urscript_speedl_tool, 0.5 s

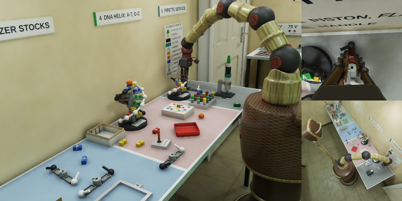R 205 562 1789, -8 99 -6, 56 10 82, 18. Base. Camera 603, -2 35 94, 100 5 0

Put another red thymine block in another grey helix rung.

speedl(in_tool([-0.003, 0.001, 0.012, 0.00, 0.00, 0.00]), a=5)
rq_move(232)
set_base([0.000, 0.000, 0.000])
